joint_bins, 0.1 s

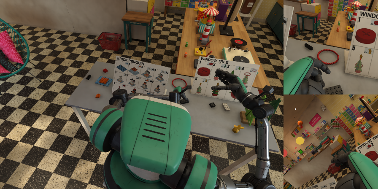R joints 58 52 -11 115 -77 52 -113, 492 -116 441, -10 99 -11, 99 11 9, 96, tips 15 -12 123, 21 106 124, 4 106 125, -13 107 122, -28 104 102. L joints 74 30 -68 110 18 -86 127, 604 12 134, 48 -50 -72, -72 -69 0, 52, tips 15 -1 124, 15 -92 125, 6 -44 74, -10 -40 66, -21 -39 59. Torso joints 190. Base. Camera -141 -93 929, 56 35 -75, 54 -84 1

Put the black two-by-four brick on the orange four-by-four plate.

128 128 128 128 128 128 128 255 128 128 128 128 128 128 128 128 128 128 128 128 128 128 128 123 132 126 125 124 137 130 137 128 128 128 128 128 128 128 128 128 128 128 128 128 128 128 128 128 128 128
